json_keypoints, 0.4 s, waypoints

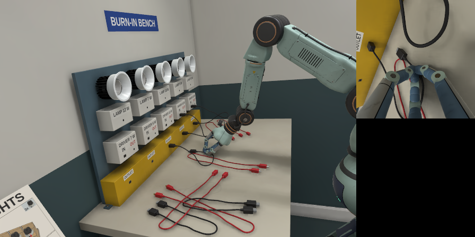R 550 -136 815, 73 1 -68, -68 0 -73, 0, tips 0 -7 149, 5 2 148, -6 1 148. Base. Camera 180 926 1298, 41 -87 -27, -91 -39 -13
{"arm": {"points": [462.7, -136.8, 896.7, 557.2, -136.2, 822.2, 543.6, -136.2, 807.5], "thumb": [0.0, -6.8, 149.0], "index": [5.4, 2.0, 147.7], "middle": [-6.5, 1.4, 148.2]}, "base": [0.0, 0.0, 0.000]}

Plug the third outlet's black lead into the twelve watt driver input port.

{"arm": {"points": [447.2, -149.6, 902.7, 542.3, -149.3, 828.6, 527.1, -149.3, 812.5], "thumb": [0.0, -15.2, 146.4], "index": [11.9, 6.9, 145.8], "middle": [-12.0, 6.7, 145.8]}}
